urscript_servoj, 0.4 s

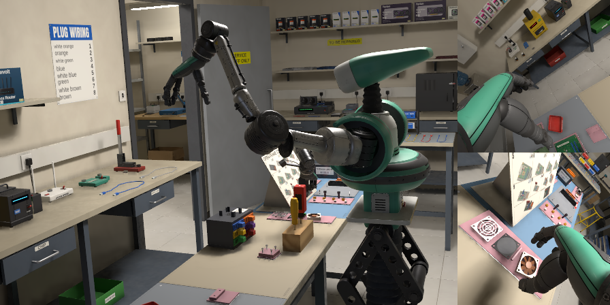R joints 60 86 -86 106 42 -76 114, 384 -523 114, 3 0 -100, 21 -98 0, 72, tips 14 3 124, 23 90 125, 6 90 125, -10 41 66, -21 39 60. L joints 105 48 -45 78 69 -113 19, 482 330 625, 0 0 -100, -100 1 0, 96, tips 15 12 123, 21 -106 124, 4 -106 125, -13 -107 122, -28 -104 102. Torso joints 406. Base. Camera -283 1816 763, 39 -90 -18, -92 -39 -6
servoj([1.0547, 1.5009, -1.5051, 1.8570, 0.7269, -1.3182, 1.9975]) # right
rq_move(64) # right
set_thumb([0.014, 0.003, 0.124]) # right
set_index([0.023, 0.090, 0.125]) # right
set_middle([0.006, 0.090, 0.125]) # right
set_ring([-0.010, 0.041, 0.066]) # right
set_little([-0.021, 0.039, 0.060]) # right
servoj([1.8356, 0.8360, -0.7820, 1.3591, 1.1960, -1.9730, 0.3395]) # left
rq_move(0) # left
set_thumb([0.015, 0.012, 0.123]) # left
set_index([0.021, -0.106, 0.124]) # left
set_middle([0.004, -0.106, 0.125]) # left
set_ring([-0.013, -0.107, 0.122]) # left
set_little([-0.028, -0.104, 0.102]) # left
set_torso([0.406])
set_base([0.000, 0.000, 0.0000])

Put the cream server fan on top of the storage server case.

servoj([0.9723, 1.5828, -1.5619, 1.8559, 0.6619, -1.1567, 1.9970]) # right
rq_move(63) # right
set_index([0.023, 0.091, 0.125]) # right
set_middle([0.007, 0.091, 0.125]) # right
set_ring([-0.010, 0.040, 0.066]) # right
servoj([1.8358, 0.8359, -0.7822, 1.3600, 1.1957, -1.9734, 0.3399]) # left
set_base([0.000, 0.000, -0.0001])
